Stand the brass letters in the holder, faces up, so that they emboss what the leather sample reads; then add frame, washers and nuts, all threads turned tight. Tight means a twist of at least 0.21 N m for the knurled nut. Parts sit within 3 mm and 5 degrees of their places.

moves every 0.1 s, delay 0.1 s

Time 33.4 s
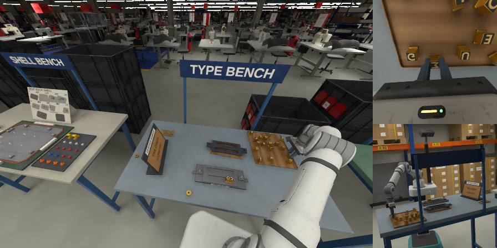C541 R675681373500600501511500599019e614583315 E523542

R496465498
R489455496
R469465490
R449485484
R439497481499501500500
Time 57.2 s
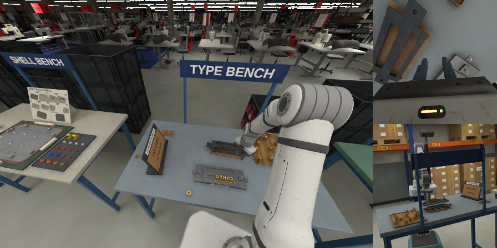C541 R586669366500600500552500414032e566539310 E523542

R551500538500475499500
R551500538501475499500
R551499537501475500500
R551499537500475500500
R549501536500476499500
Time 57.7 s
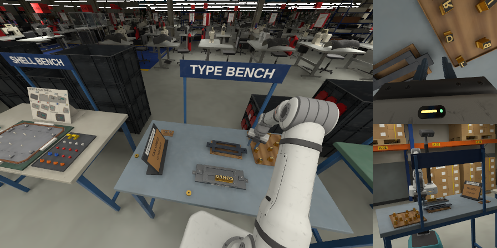C541 R613669386499600500584501446032e580553320 E523542

R541506531501479499500
R531510523501484499500
R518512513501491499500
R507512506501496500500
R501508502
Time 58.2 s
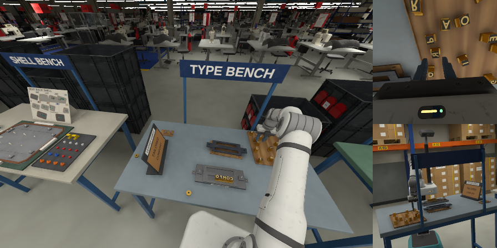C541 R632673399500600500597500476032e590572327 E523542

hold
hold
hold
R500506500
R500512500500499499500
R500515500
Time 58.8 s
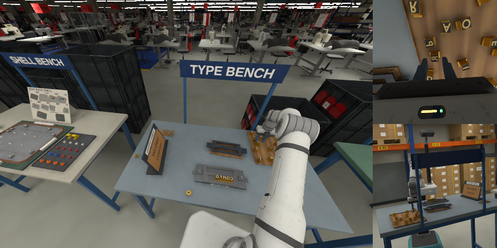C541 R633676400500600500597500477032e591575329 E523542

R500512500
R500508500
R500505500
hold
hold
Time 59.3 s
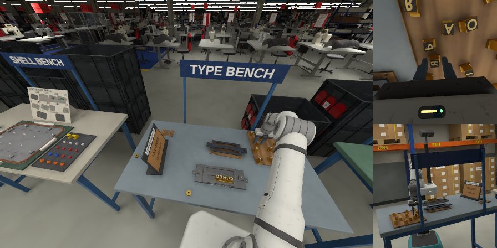C541 R632682400500600500598500478032e591577329 E523542

R500500500500500500468
hold
hold
hold
hold
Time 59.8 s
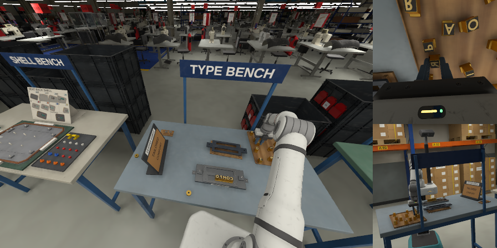C541 R632682400500600500598500478020e592577329 E523542

hold
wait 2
R500491499
R499480499
R496464497500502500500
R490455493500505501500
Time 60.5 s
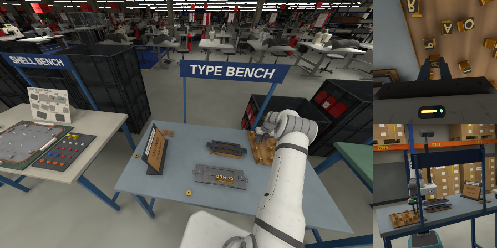C541 R632676400501600500597500478019e591575328 E523542

R473466482500512500500
R455485470499519500500
R446497464499523500500
R446499464500525501500
R446500464500525501500
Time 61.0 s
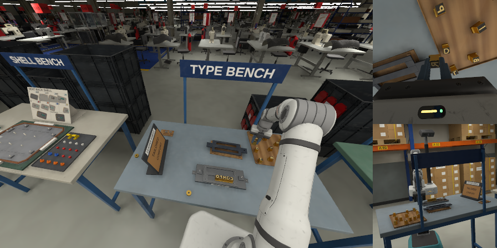C541 R613665388501600500587499450019e581554320 E523542

R445500464500525501500
R445499464499525500500
R446499463499525500500
R447500464500524501500
R447500464500524501500
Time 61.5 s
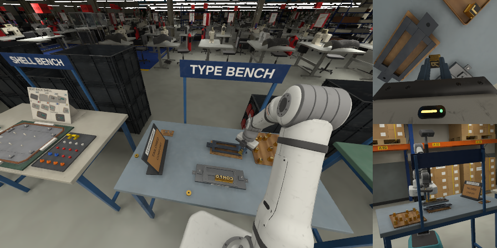C541 R581665367500600500552500415019e563536308 E523542

R446499464500525500500
R446499464500525500500
R446500464500525501500
R446500465500525501500
R446500465499524501500
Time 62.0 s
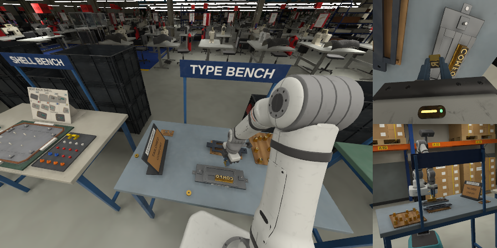C541 R553666349501600501509501400019e549528298 E523542

R449502466499523501500
R465514475500517501500
R483527485500510500500
R496527494499505500500
R500519499
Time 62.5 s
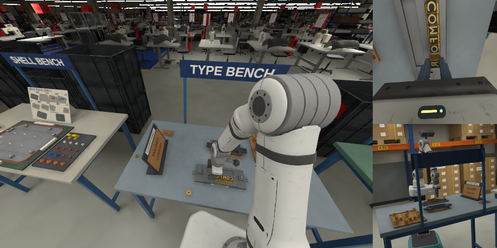C541 R537673337501600500484500401019e541528298 E523542

R501508500
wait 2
R500500500
hold
R501501500
R501502499
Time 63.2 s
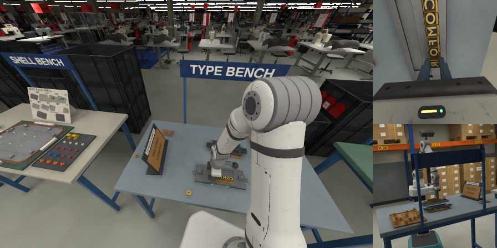C541 R538676337500600500483500401019e540531303 E523542

R501504499
R501505499
R502504500
R502503500
hold
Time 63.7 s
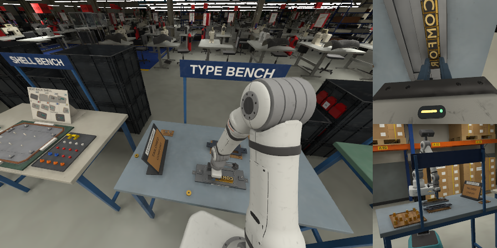C541 R538679337500600500483500401019e541532305 E523542

hold
hold
R500500500500500500513
hold
hold
hold
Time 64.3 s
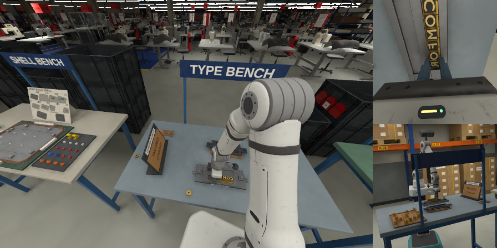C541 R539679337500600500483500401024e541533306 E523542

hold
hold
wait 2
R500493500
R500485499
R500475499
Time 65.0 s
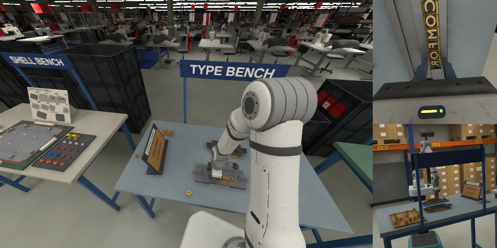C541 R539677337500600500483500401032e541532304 E523542

R500470499
R500474500
R500484500
R500493500
hold
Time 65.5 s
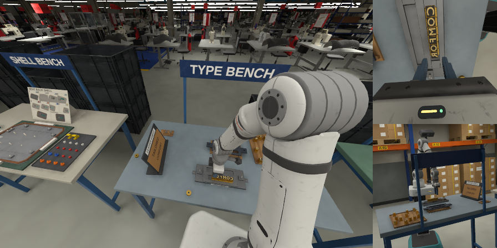C541 R539666337500600500483500401032e542525293 E523542

hold
R500500500
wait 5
B498500497
R500500500 B494500489
R500500500 B487500476
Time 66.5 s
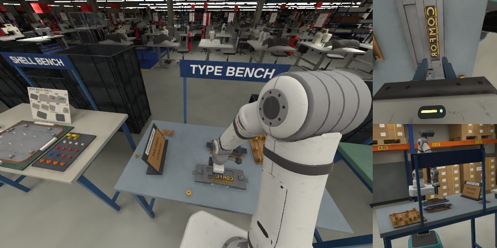C541 R538666337500600500483500401032e542525292 E523542

B480501460
B473501445
R501500499 B467501431
B462501417
B458501406
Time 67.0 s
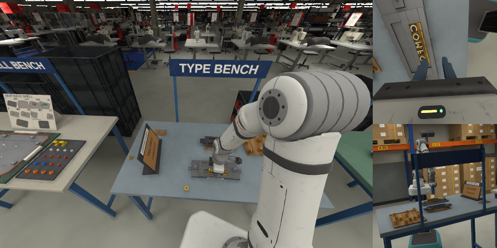C541 R539666337500600500483500401032e542525294 E523542

R501500500 B455502394
R502500501500501500500 B453503383
B453504379
B454503377
R501500500 B456504375
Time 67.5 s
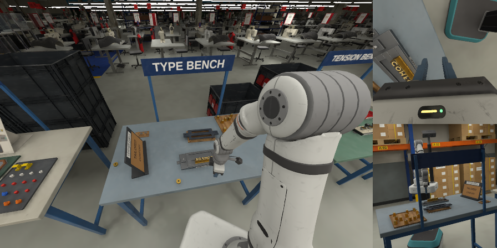C541 R539666337501600500482500402032e542525295 E523542

B457507381
B460506391
B468503405
R503501502 B473505416
B477508435
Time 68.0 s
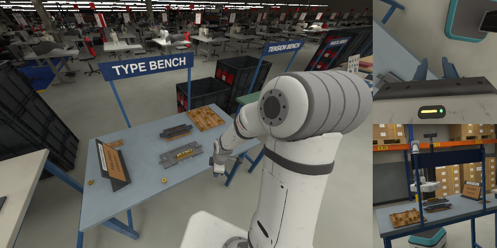C541 R539666337500600500482500402032e540525294 E523542

B484505454
R501500501500499500500 B492504471
R502501501 B500505481
B509506479
B518505467
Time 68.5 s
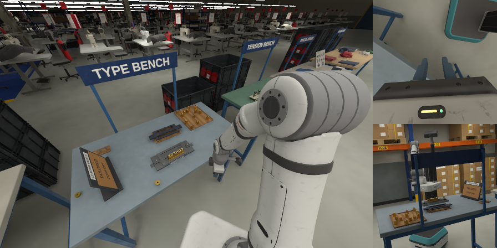C541 R539666337500600500483500401032e542525293 E523542

R502500502 B526504449
B534503429
R500500500 B540501410
R502500500500501500500 B545499396
R503501501 B548497387
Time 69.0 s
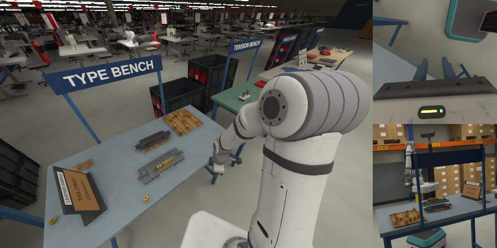C541 R539666337501600500483500401032e540525291 E523542

B549496383
B549493386
B546492395
B540491404
B535488427
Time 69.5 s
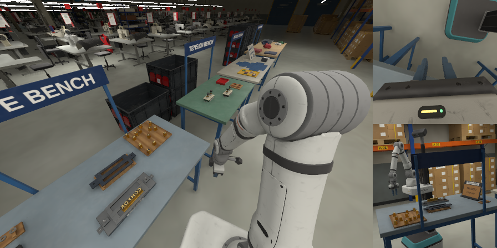C541 R539666337500600500482500402032e540525290 E523542

B527485455
R500499499 B515485475
R496499498 B507482502
R498499497500499500500 B503480515
R500500499500499500500 B503480521
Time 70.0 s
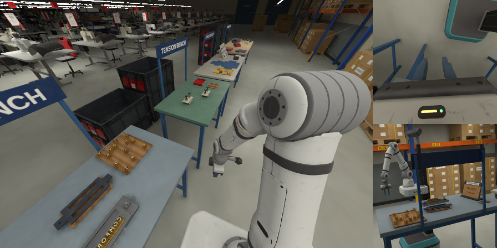C541 R539666337500600500482500402032e542525293 E523542

R499500501 B505480528
B507481538
B509481551
B510482564
R499500500 B512482578
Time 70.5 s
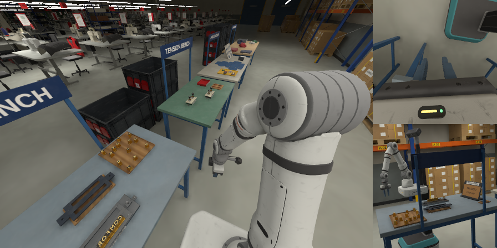C541 R539666337500600500483500401032e542525292 E523542

B514483589
R499500500 B516485600
B517486611
B519487621
R499500500 B521489629
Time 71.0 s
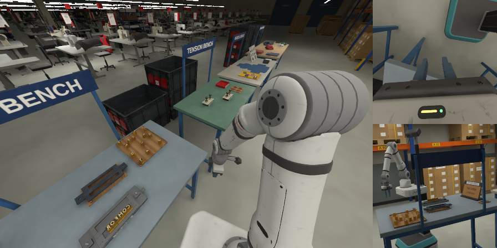C541 R538666337500600500483500401032e543525292 E523542

B522492636
R499500501500499500500 B523493642
B523496646
B525499647
B527502649
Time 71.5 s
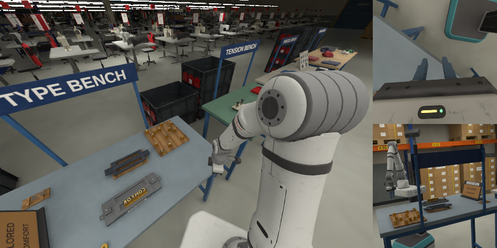C541 R538665338500600500484500401032e543525292 E523542

R499501501 B527503648
B527505649
B530510639
B530511626
B525505612
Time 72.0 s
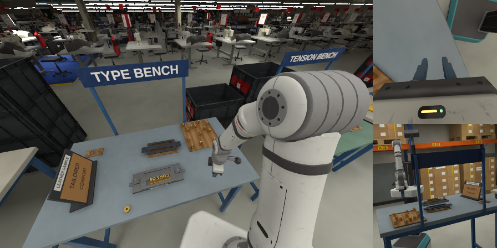C541 R538666337501600500484500401032e543525290 E523542

B525509607
R500499499 B528516587
B524510571
R504499497500501500500 B519507564
B519511558
